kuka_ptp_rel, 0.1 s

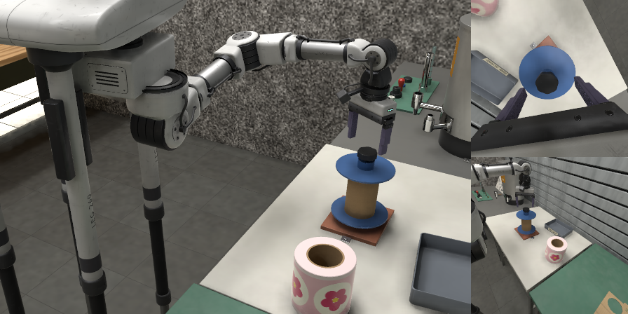R joints -82 100 81 98 -102 -98 109, 674 266 242, -1 0 -100, -79 61 1, 95. Torso joints 642. Base. Camera 755 -974 867, -28 82 -49, 94 33 0

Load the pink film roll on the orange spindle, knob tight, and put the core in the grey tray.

PTP_REL {A1 0.00, A2 -0.47, A3 1.10, A4 0.03, A5 0.16, A6 1.19, A7 0.14}
GRIP(61.6)
SET_torso({t1 1.4})
